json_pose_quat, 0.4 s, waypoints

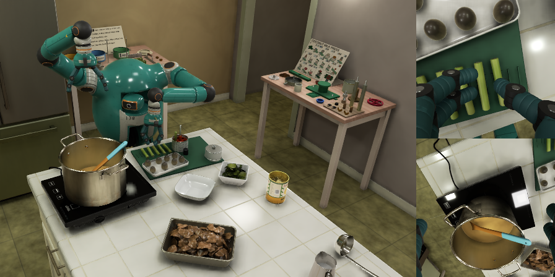R 442 -309 422, 11 -3 -99, 18 98 -1, 126, tips 0 -75 146, 12 74 147, -12 74 147. L 424 -27 90, 14 -14 -98, -25 -96 11, 17, tips 0 18 146, 12 -16 146, -12 -16 147. Base. Camera 2062 -615 1115, -76 42 -50, 45 89 6
{"right": {"position": [0.442, -0.309, 0.422], "rotation": [0.057, 0.091, 0.994, -0.008], "gripper": 0.126, "thumb": [0.000, -0.075, 0.146], "index": [0.012, 0.074, 0.147], "middle": [-0.012, 0.074, 0.147]}, "left": {"position": [0.424, -0.027, 0.090], "rotation": [0.063, 0.988, -0.120, 0.078], "gripper": 0.017, "thumb": [0.000, 0.018, 0.146], "index": [0.012, -0.016, 0.146], "middle": [-0.012, -0.016, 0.147]}, "base": [0.000, 0.000, 0.000]}

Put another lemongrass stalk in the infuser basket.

{"left": {"position": [0.427, -0.054, 0.059], "rotation": [-0.074, 0.997, 0.014, -0.005], "middle": [-0.012, -0.016, 0.146]}}
